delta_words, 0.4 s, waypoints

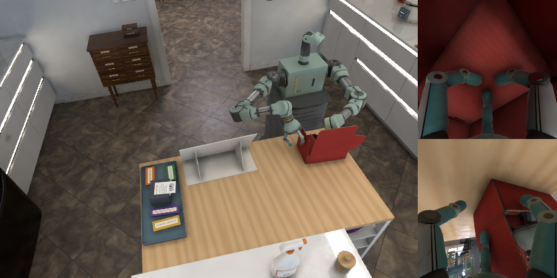R 435 1293 1185, 41 84 -35, 90 -43 3, 91, tips 0 -51 147, 62 36 146, -36 14 140. L 589 1373 1156, 1 100 -1, 99 -1 -14, 25, tips 0 22 127, 18 -9 127, -17 -10 127. Base. Camera 1370, -6 72 69, 100 8 0

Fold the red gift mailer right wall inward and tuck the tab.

R right 18 up 4 away 6 tipnear 2 ccw 4 tipleft 5 close 12t500514491i500500500m507503495 L down 15 tipaway 1 open 13t500505506i505496506m493496506 B500500500
